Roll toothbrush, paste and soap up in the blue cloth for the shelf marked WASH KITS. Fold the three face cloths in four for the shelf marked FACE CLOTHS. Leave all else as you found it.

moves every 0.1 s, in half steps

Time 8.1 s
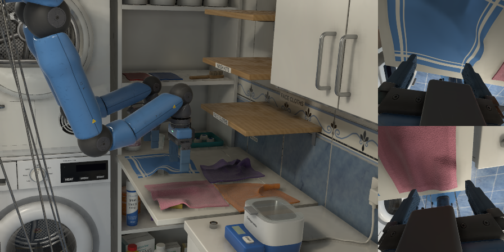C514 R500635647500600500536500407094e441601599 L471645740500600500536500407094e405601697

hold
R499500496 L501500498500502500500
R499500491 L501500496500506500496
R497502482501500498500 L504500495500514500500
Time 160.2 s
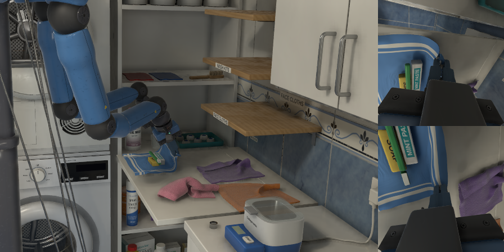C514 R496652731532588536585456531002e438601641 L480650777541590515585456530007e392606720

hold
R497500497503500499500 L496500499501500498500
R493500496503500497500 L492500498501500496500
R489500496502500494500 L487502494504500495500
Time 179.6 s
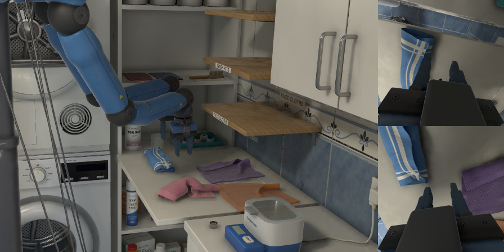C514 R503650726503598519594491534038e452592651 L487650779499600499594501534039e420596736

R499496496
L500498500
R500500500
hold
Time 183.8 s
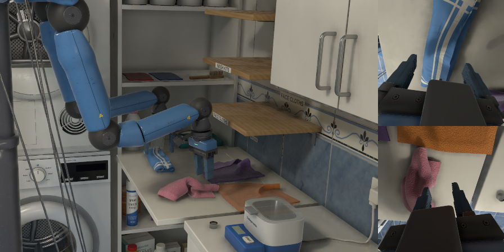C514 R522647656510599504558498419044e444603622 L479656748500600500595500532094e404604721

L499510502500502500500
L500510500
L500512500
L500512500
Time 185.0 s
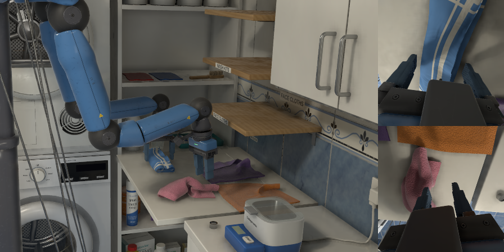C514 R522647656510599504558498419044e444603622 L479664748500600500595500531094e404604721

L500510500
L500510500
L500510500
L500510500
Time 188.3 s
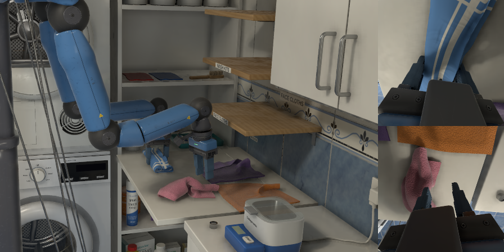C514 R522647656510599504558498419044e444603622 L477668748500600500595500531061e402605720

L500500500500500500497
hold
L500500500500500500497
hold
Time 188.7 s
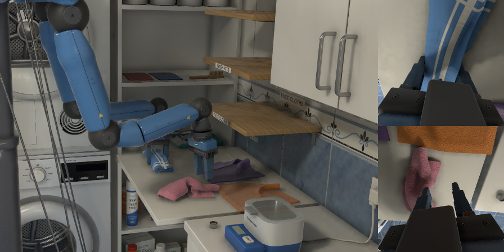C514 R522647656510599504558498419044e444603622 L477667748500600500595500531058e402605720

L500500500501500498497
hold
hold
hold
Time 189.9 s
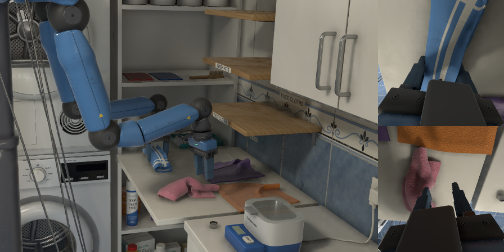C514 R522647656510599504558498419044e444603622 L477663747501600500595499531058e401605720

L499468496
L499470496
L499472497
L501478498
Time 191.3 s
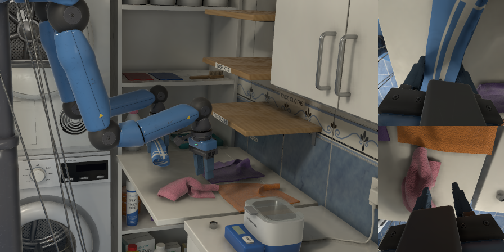C514 R522647656510599504558498419044e444603622 L477654745500600500598499520058e402605719

L505488491502530501500
L503488490499532502500
L504490489499534502500
L506490489500534500500
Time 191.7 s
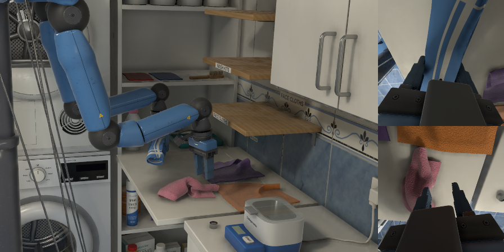C514 R522647656510599504558498419044e444603622 L478652743500600501600500499059e403605719

L505490491500534500500
L505490491500534500507
L505490491500534500500
L503492490500532500500
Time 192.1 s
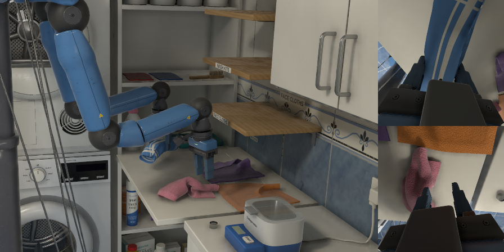C514 R522647656510599504558498419044e444603622 L480650741500600501595500470059e404604719

L502494492500532500500
L504494493499534502500
L504494493499534502500
L504496493500534500500
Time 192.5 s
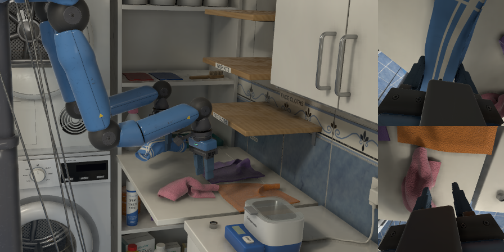C514 R522647656510599504558498419044e444603622 L480649739499600500584501446059e405604719

L504496493500534500500
L504496493500532500500
L504496495500532500500
L504496495500534500500
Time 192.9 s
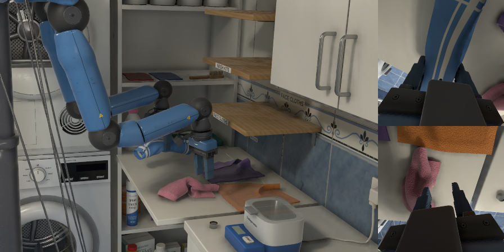C514 R522647656510599504558498419044e444603622 L481648738499600500568501427059e405604719

L504496495500534500500
L502498494500534500500
L502498494500534500500
L504496495500532500500
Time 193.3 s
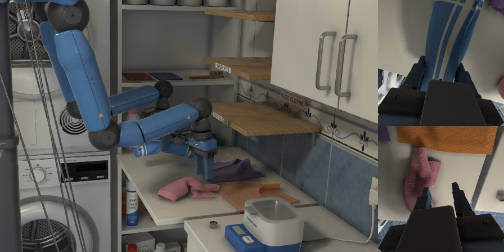C514 R522647656510599504558498419044e444603622 L482648737500600501546501411058e406604718

L504496495500532500507
L504498495500534500500
L504498495500534500500
L503498497500534500500
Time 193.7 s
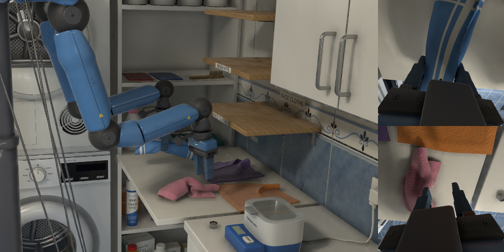C514 R522647656510599504558498419044e444603622 L483647736500600501522501402058e406604718

L503498497500534500500
L504496495500532500500
L504496495500532500500
L503496497500534500500
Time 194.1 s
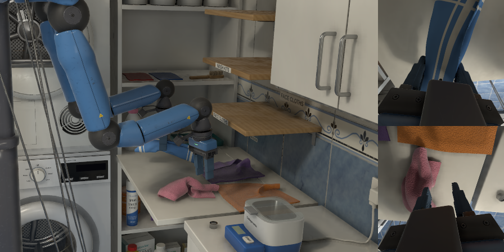C514 R522647656510599504558498419044e444603622 L484647735499600501497501400058e407604718

L503496497500534500500
L506496495500534500500
L506496495501534498500
L503496497501532498500
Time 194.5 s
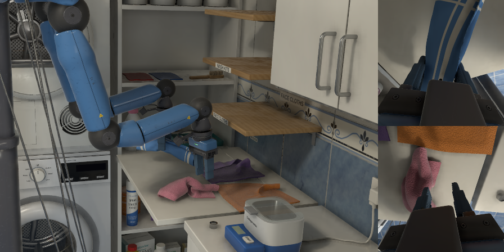C514 R522647656510599504558498419044e444603622 L485646734500600501471501404058e408603718

L503496499501532498500
L503496499500534500500
L503496497500534500500
L503496497501530498500
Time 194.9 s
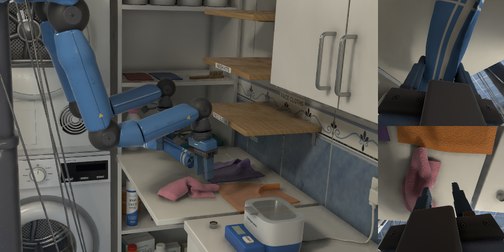C514 R522647656510599504558498419044e444603622 L485646733501600501447501415058e408603718

L503498499501518498500
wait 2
L500498500500500500500
hold
L500498500500506500500
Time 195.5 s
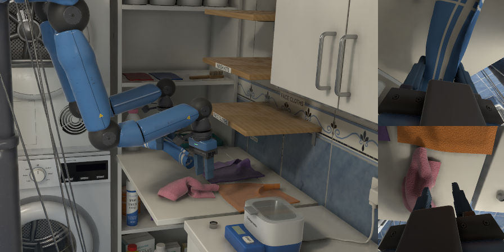C514 R522647656510599504558498419044e444603622 L485646733501600501443502418058e408603718

L503498499500520500500
L503496497500530500500
L503494497503534499500
L505494497503534499500
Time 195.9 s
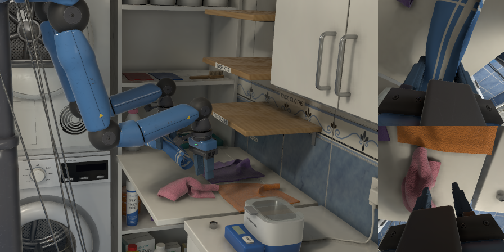C514 R522647656510599504558498419044e444603622 L486645733502600502428502431058e408603718

L505494497500534500500
L505492497500534500500
L506492495501534498500
L508490496502530494500
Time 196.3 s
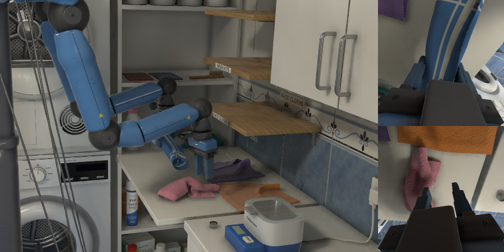C514 R522647656510599504558498419044e444603622 L487644732503600501412503452058e409603718

L511484497506522489500
L516472497507514483500
L522456496509508478500
L528440496511504472500
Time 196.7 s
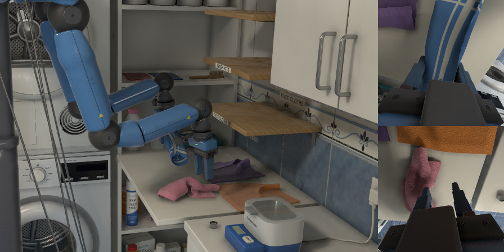C514 R522647656510599504558498419044e444603622 L491637732515599506408516464058e407604717

L531428495511504472500
L531420495510504474500
L532418493510504474500
L530422493510504474500
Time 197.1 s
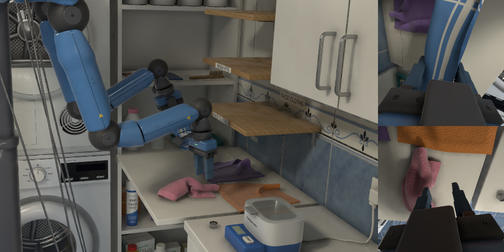C514 R522647656510599504558498419044e444603622 L498621730536593513413538469058e407604715

L528428490510504476500
L524432489509502478500
L523434486509500480500
L523434486507500479500
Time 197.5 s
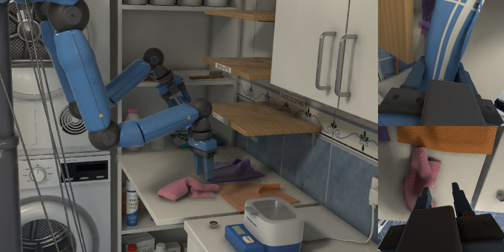C514 R522647656510599504558498419044e444603622 L503607728550585517419553473057e409603714

L524434484507500479500
L522434482506500481500
L521434479506500481507
L521434479506500481500
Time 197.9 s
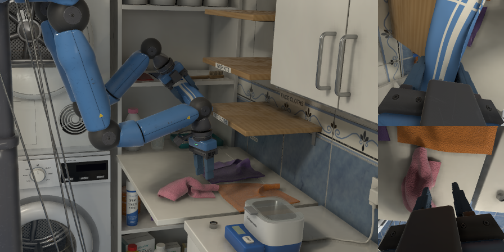C514 R522647656510599504558498419044e444603622 L508591724563574522430567476057e413602712

L521434479508500482500
L521436479507500483500
L520436477504500487500
L519434474504500489500
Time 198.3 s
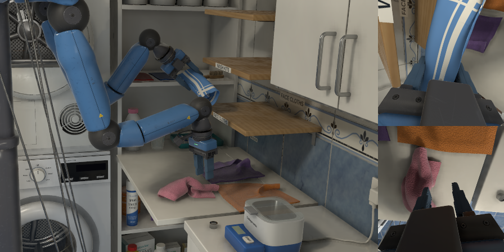C514 R522647656510599504558498419044e444603622 L513576719572565525438576479057e420599709

L519434474504500489500
L519438472504500489500
L520438471504500489500
L522440471504500489500
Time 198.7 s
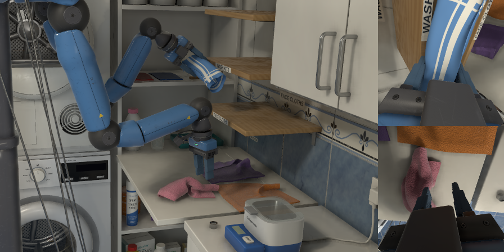C514 R522647656510599504558498419044e444603622 L517562713577558527445581481057e428595705

L522444471504502489500
L525446468503502490500
L529448467502500494500
L534454467501500496500
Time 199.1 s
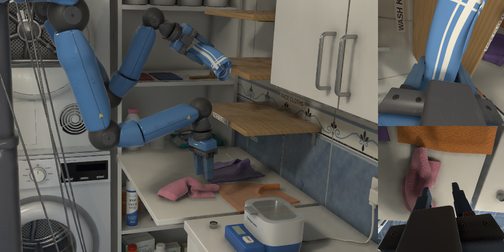C514 R522647656510599504558498419044e444603622 L522552707581553527450585483057e436589700

L536460467501500496500
L530466472501500496500
L521476479
L512486487
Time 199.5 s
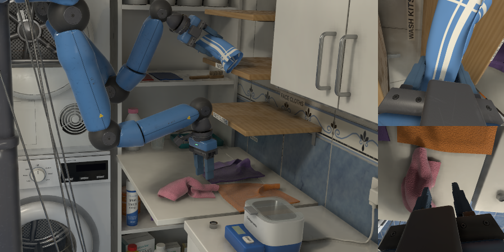C514 R522647656510599504558498419044e444603622 L529544700582551528452586484057e443582695

L504492495
hold
hold
hold
hold
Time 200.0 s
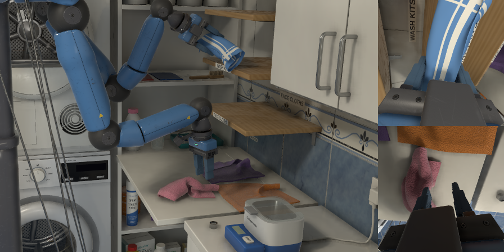C514 R522647656510599504558498419044e444603622 L530542699582550528452586484057e443582694

L502496501
L506492500
L511488499
L513484500501500498500
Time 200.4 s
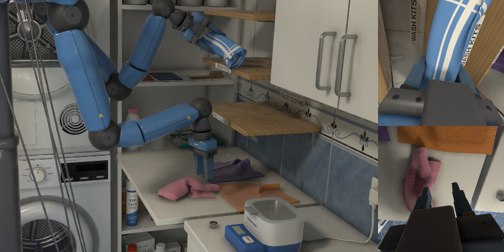C514 R522647656510599504558498419044e444603622 L532541699582550528452586484057e445580694

L516484501
L518490502
L520496502
L522500503
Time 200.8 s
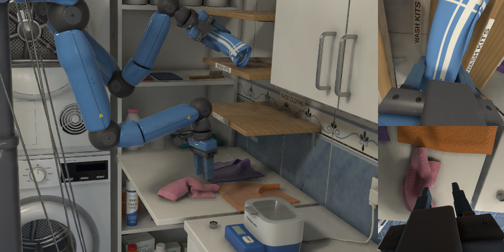C514 R522647656510599504558498419044e444603622 L536539699582550528453587484057e447578694

L523502505499502502500
L523504507
L521504507499500502500
L520506504497500503500
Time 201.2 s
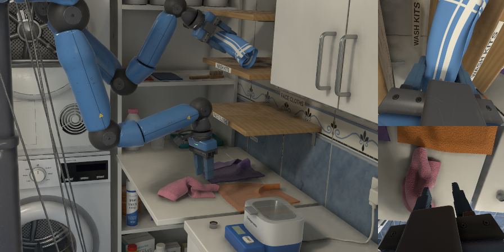C514 R522647656510599504558498419044e444603622 L541540700581551528451586484057e450576696

L520508504496500505500
L517512505497500510500
L515516505496500511500
L515518505496500511500
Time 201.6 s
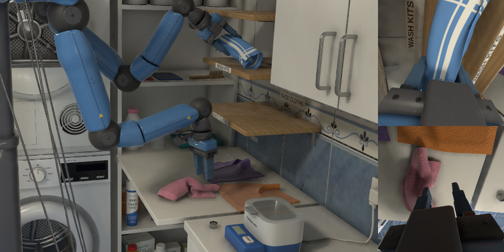C514 R522647656510599504558498419044e444603622 L545543702577558526445581482057e452573697

L511520504496500511500
L508518502494500513500
L506514502494500511500
L501508503498500508507
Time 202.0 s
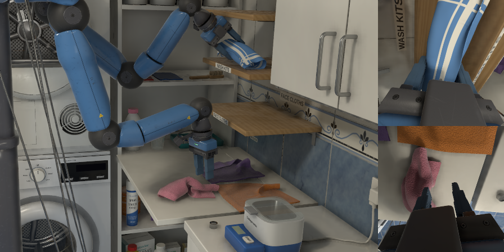C514 R522647656510599504558498419044e444603622 L547547702572566524438575479057e455570698

L500504500499500504500
L500500500499500502500
hold
hold
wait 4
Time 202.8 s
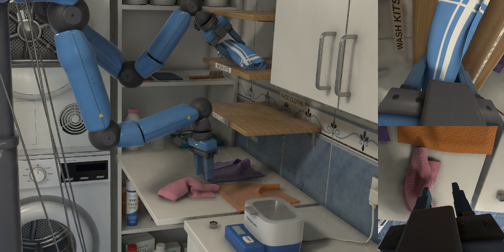C514 R522647656510599504558498419044e444603622 L547547702571567524437575479056e455569698

L500502500499500502500
L500504500
L502506501499500504500
L502506501499500504500
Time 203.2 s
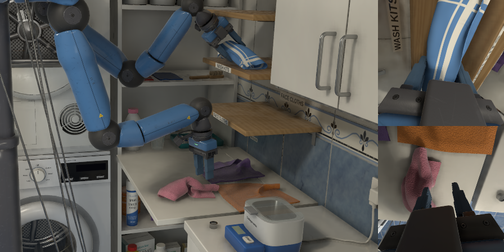C514 R522647656510599504558498419044e444603622 L548549702569569524435573478056e456569699

L500506500497500503500
L501508498497500503500
L501508498499500504500
L500506500
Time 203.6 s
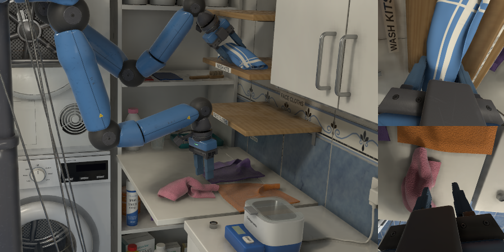C514 R522647656510599504558498419044e444603622 L548550702567571523433571477056e456569699

L500506500499500502500
L500508500
L500510500
L500500500500500500500
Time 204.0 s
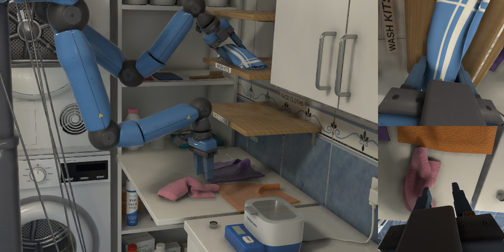C514 R522647656510599504558498419044e444603622 L548551702567571522433571477056e456569699

hold
hold
hold
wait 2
L502498501501500503510
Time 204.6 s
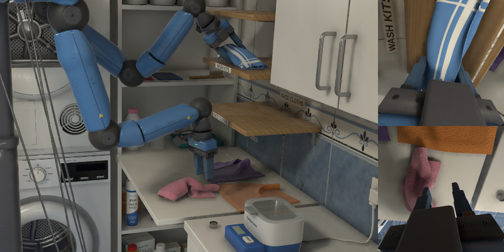C514 R522647656510599504558498419044e444603622 L548551702567571522433570477056e456569699

L502496501501500503505
hold
L500496500500500500508
L500496500
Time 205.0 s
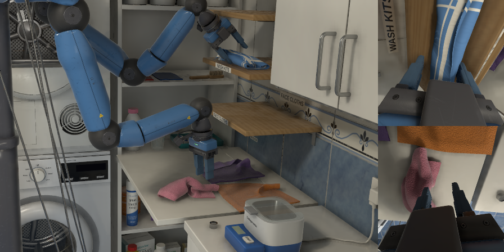C514 R522647656510599504558498419044e444603622 L548550702566572523432570477064e457568699

L500500500
L502498501
L502498501501500498508
L502498501
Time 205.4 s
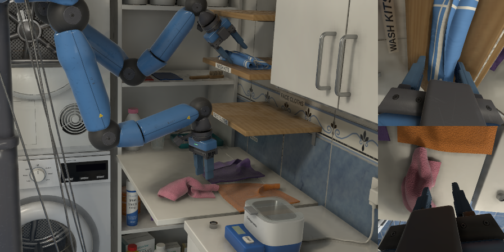C514 R522647656510599504558498419044e444603622 L549550702566571523432570477061e457567699

L502498501
hold
hold
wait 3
L496498499
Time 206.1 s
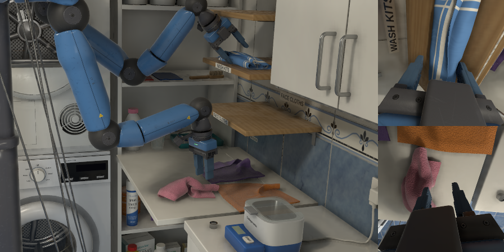C514 R522647656510599504558498419044e444603622 L549550702566571523433570477069e457567699

L490496497
L483494495
L475490492
L471488491
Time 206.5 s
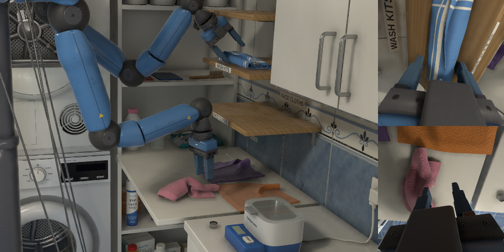C514 R522647656510599504558498419044e444603622 L545548701567571523433570477069e456568698

L471488491501500498500
L475488492501500496500
L475488494
L474486496501500498500
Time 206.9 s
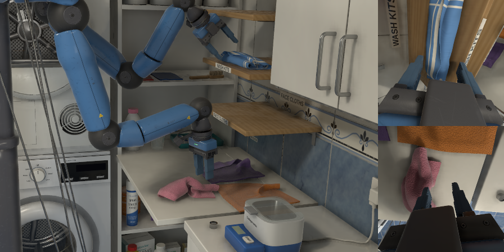C514 R522647656510599504558498419044e444603622 L539546700568570523434572478069e455570697

L474484496501502496500
L474484496501500496500
L478484497501500496500
L484488497
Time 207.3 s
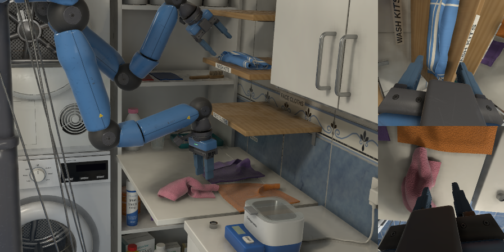C514 R522647656510599504558498419044e444603622 L534542699570567523436574479069e453571696

L490492499
hold
hold
L500500500
hold
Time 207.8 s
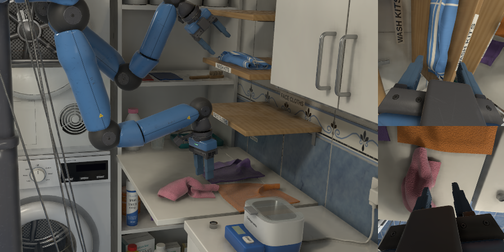C514 R522647656510599504558498419044e444603622 L533541699570567523436574479069e453571695

hold
R500494500501496498500 L497500501501500498500
R500486500499492496497 L499500504501500498497
R501478503499486491500 L498502506501500498500
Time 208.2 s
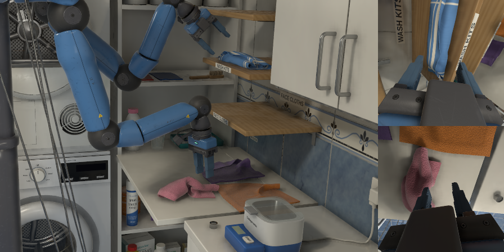C514 R522645656512599504561496421044e444604622 L533542700571567523437575479069e453572695

R501470503497482489500 L497502510501500496500
R501464503498478487500 L496502511502500494500
R501460504498476487500 L496502511502500494500
R501456504498476487500 L497504510502500494500
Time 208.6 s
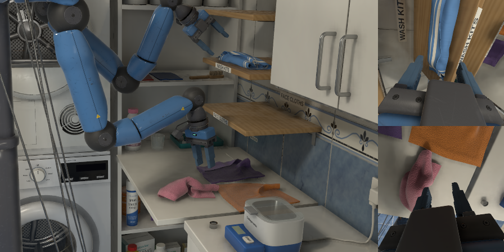C514 R522638657520598505572489431044e442604622 L532542702573564524439577480069e451574697

R503456505498476485500 L497502510502498494500
R503454505498476485496 L497502510501498496497
R503454505498476487495 L497504510501500496500
R502452507498476487500 L498504508502500494497
